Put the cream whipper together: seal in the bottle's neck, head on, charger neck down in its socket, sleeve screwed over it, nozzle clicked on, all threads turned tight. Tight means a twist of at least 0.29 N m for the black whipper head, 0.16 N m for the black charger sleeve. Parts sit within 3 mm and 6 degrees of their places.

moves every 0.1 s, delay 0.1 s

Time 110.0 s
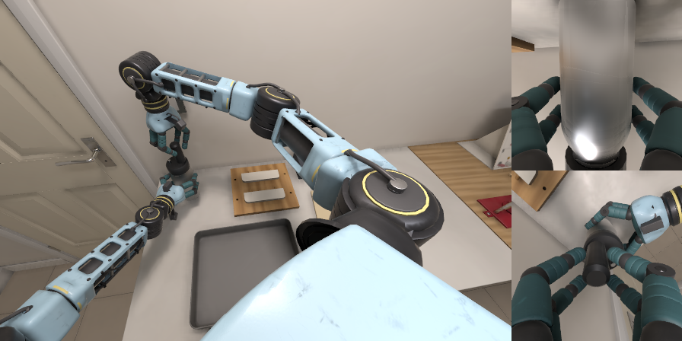C549 R437600361500600500451500413022t519481631i519519631m481519631r481481631e510559342 L433639360508535593400500509071t519543631i519456631m481457631r481543631e417588239 E453549

R500499498500436500500 Li499525497m499525497r499475497
R500499498500436500500 Li499525497m499525497r499475497
R500499498500436500500
R500499499501437500500
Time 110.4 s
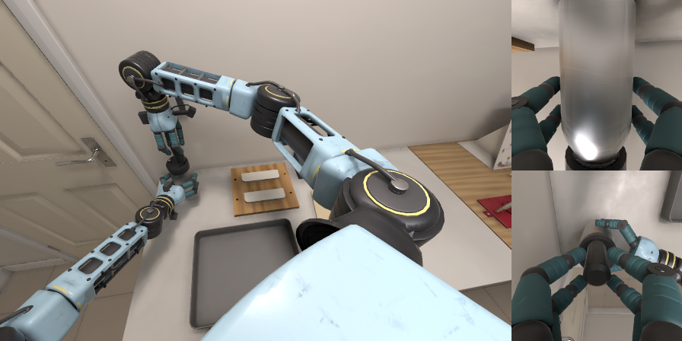C549 R437600361500600499527499404022t519481631i519519631m481519631r481481631e510558342 L433639360508535593400500509071t519543631i519456631m481457631r481543631e417588239 E453549

R500499498501437500500
R501499498500436500500
R501499498500436500500
R500500499500436500500
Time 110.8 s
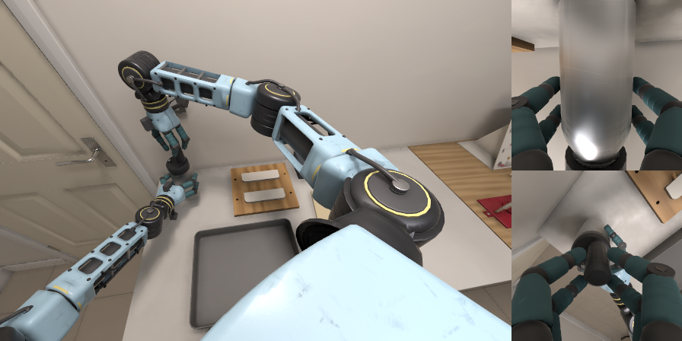C549 R437600361500600500586500450022t519481631i519519631m481519631r481481631e510557342 L433639360508535593400500509071t519543631i519456631m481457631r481543631e417588239 E453549

R500500499500436500500
R500500498500436500500
R500499498500437500500
R500499498500437500500
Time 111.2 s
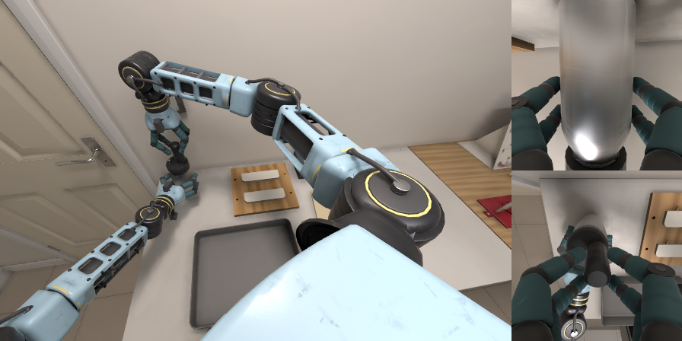C549 R437600361501600500597500525022t519481631i519519631m481519631r481481631e510556342 L433639360508535593400500509071t519543631i519456631m481457631r481543631e417588239 E453549

R500499499500436500500
R500499498500436500500
R500499498500436500500
R500499498500436500500
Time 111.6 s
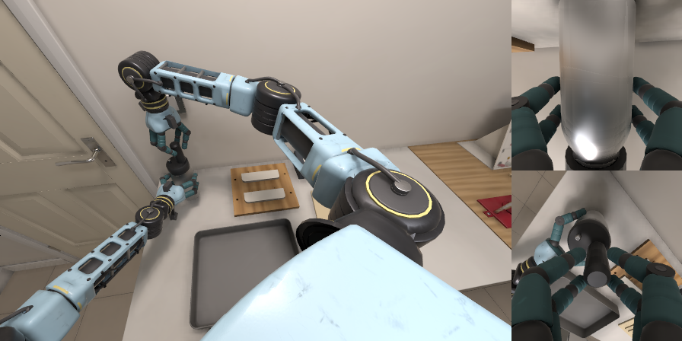C549 R437600361501600500551500586022t519481631i519519631m481519631r481481631e510555342 L433639360508535593400500509071t519543631i519456631m481457631r481543631e417588239 E453549

R500499499500436500500
R501499499500437500500
R501500499500437500500
R500500498500436500500
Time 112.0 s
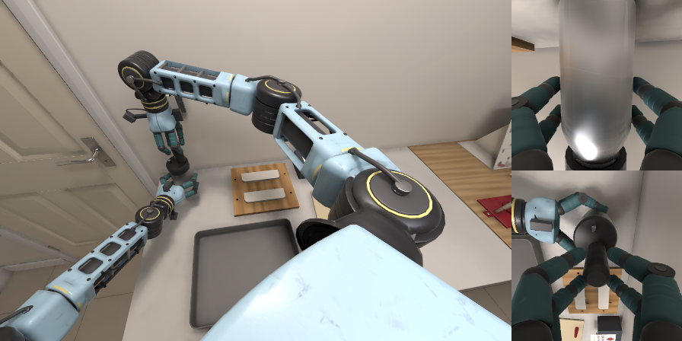C549 R437600361500600500476500597022t519481631i519519631m481519631r481481631e511555342 L433639360508535593400500509071t519543631i519456631m481457631r481543631e417588239 E453549

R500500498500436500500
R500499498500440500500
R500499498500458500500
hold
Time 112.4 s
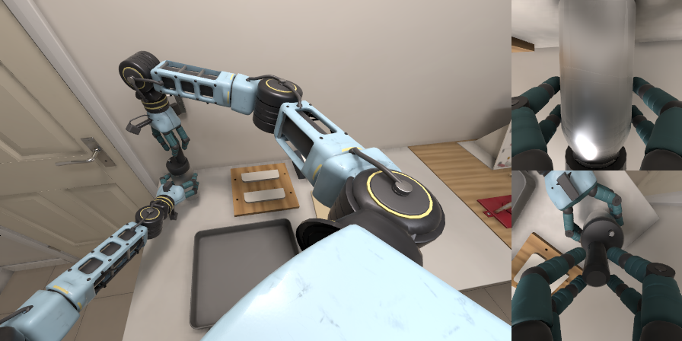C549 R437600361500600500415500553022t519481631i519519631m481519631r481481631e511555342 L433639360508535593400500509071t519543631i519456631m481457631r481543631e417588239 E453549

hold
R500499499500499500500
hold
hold
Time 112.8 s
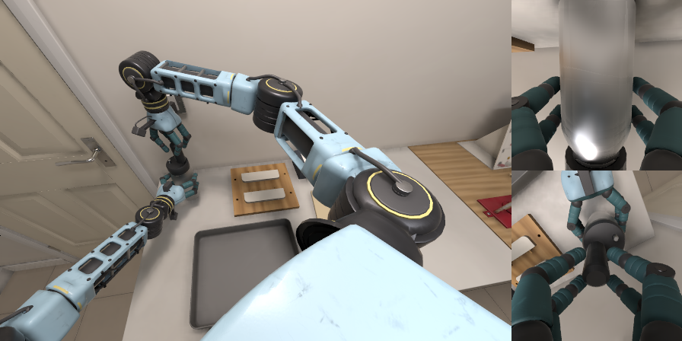C549 R437600361500600500407500537022t519481631i519519631m481519631r481481631e511554342 L433639360508535593400500509071t519543631i519456631m481457631r481543631e417588239 E453549

R500500498t500505500i500495500m500495500r500505500
R500500498500501500500
Rt500505500i500495500m500494500r500505500
R501500498500502500500t500505500i500495500m500494500r500505500
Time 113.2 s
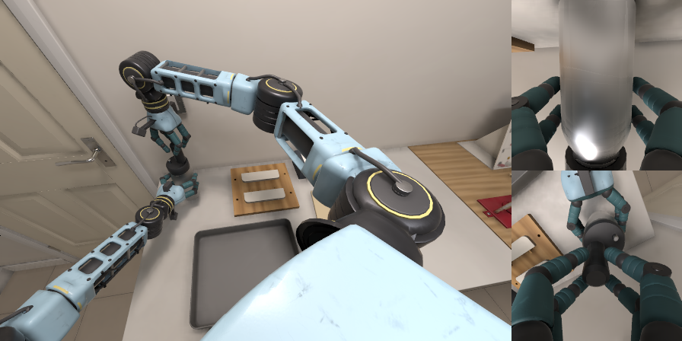C549 R437600361500600500407500537014t519485631i519515631m481515631r481485631e511554342 L433639360508535593400500509071t519543631i519456631m481457631r481543631e417588239 E453549

Rt500505500i500495500m500494500r500505500
R500500498500502500500t500505500i500495500m500494500r500505500
Rt500506500i500495500m500494500r500505500
R500500498500505500500t500506500i500500499m500493500r500500499
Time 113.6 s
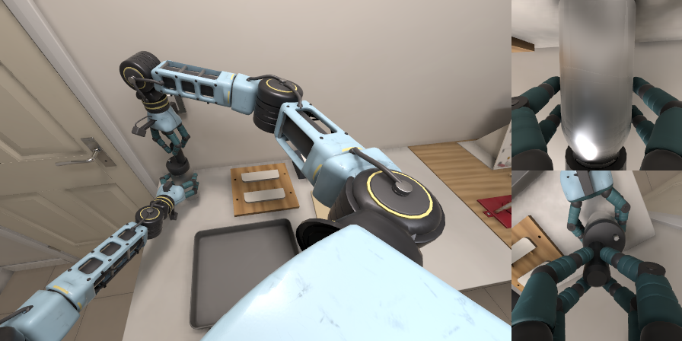C549 R437600361500600500408500539005t519490632i519511631m481510632r481489632e511555342 L433639360508535593400500509071t519543631i519456631m481457631r481543631e417588239 E453549

R500501498500522500500t500503498i500497498m500495497r500504498
R500501499500543500500t500505496i500492496m500490495r500509496
R500501499500557500500t500506496i500489496m500488494r500512496
R500500498500563500500m500489495
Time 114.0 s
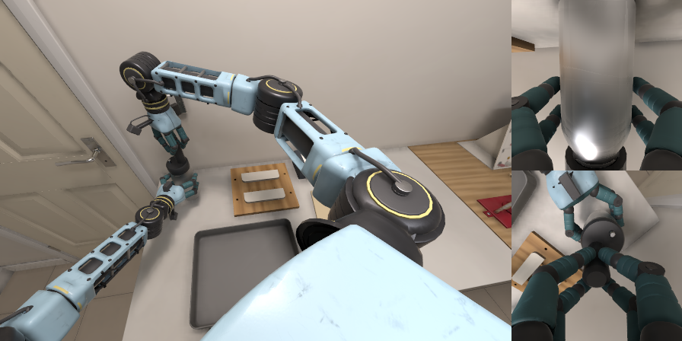C549 R437600361500600500425500566001t519492631i519509630m481508631r481490631e511555342 L433639360508535593400500509071t519543631i519456631m481457631r481543631e417588239 E453549

R500500498500564500500
R500500498500564500500r500509496
R500500498500564500500
R500500498500563500500
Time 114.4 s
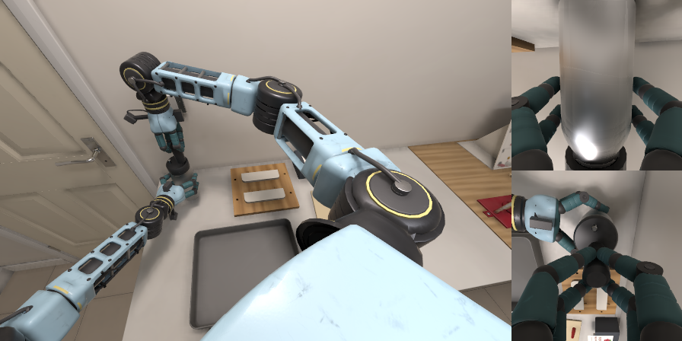C549 R437601361500600500492500600000t519492630i519508630m481508631r481492631e511555342 L433639360508535593400500509071t519543631i519456631m481457631r481543631e417588239 E453549

R500500498500564500500
R500500499500564500500
R500500499500564500500
R500500498500564500500
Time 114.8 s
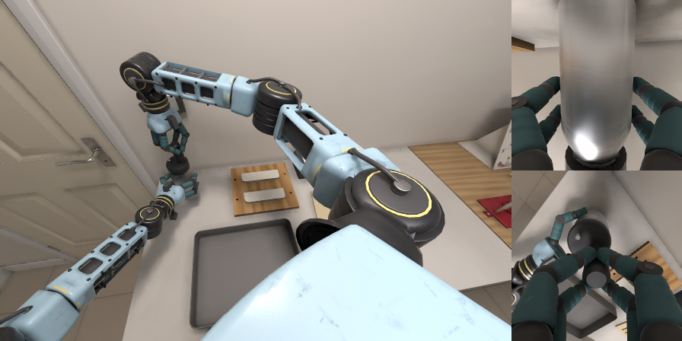C549 R437601361500600500565500576000t519492630i519508630m481508631r481492631e511556342 L433639360508535593400500509071t519543631i519456631m481457631r481543631e417588239 E453549

R500500498500564500500
R499500499500564500500
R499500499500563500500
R499500499500563499500
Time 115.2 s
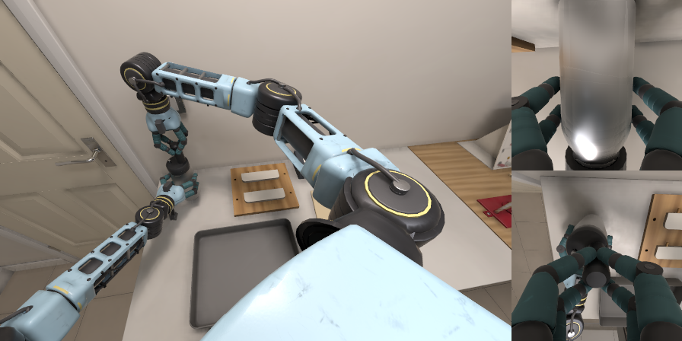C549 R437601361500600500600500509000t519492630i519508630m481508631r481492631e511557342 L433639360508535593400500509071t519543631i519456631m481457631r481543631e417588239 E453549

R500500499500564499500
R500500499500564500500
R500500499501564500500
R500500499500564500500
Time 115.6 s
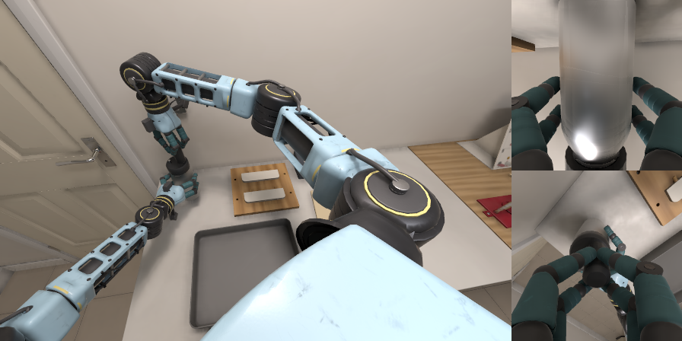C549 R437601361500600500578500437000t519492630i519508630m481508631r481492631e510557342 L433639360508535593400500509071t519543631i519456631m481457631r481543631e417588239 E453549

R500500499500564500500
R500500499500564500500e497507498
R500500499500564500500
R500500499500564500500
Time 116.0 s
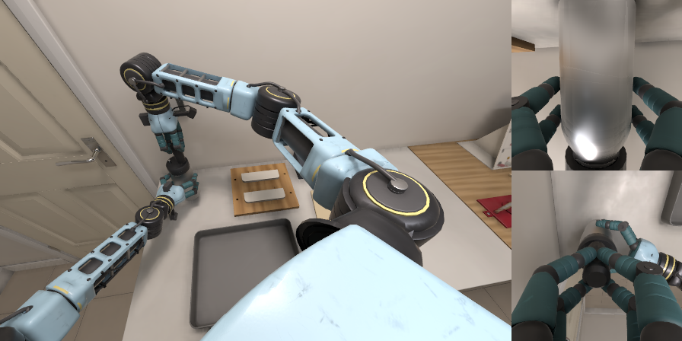C549 R437601361500600500511500401000t519492630i519508630m481508631r481492631e510558342 L433639360508535593400500509071t519543631i519456631m481457631r481543631e417588239 E453549

R500500500500564500500
R500500499500564500500
R500500499500564500500
R500500499500563500500
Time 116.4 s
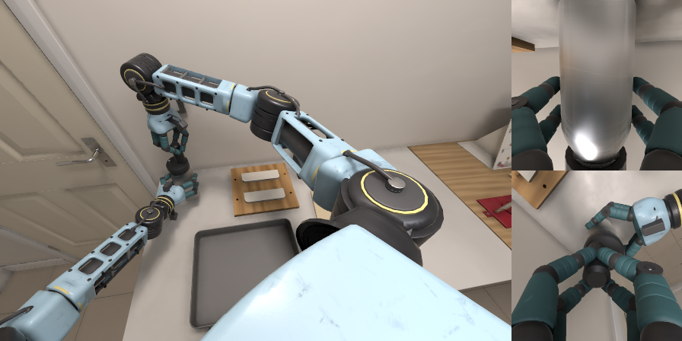C549 R437601361500600500438500422000t519492630i519508630m481508631r481492631e510560342 L433639360508535593400500509071t519543631i519456631m481457631r481543631e418588239 E453549

R500500500500563500500
R500500499500560500500
R500500499500543500500
hold
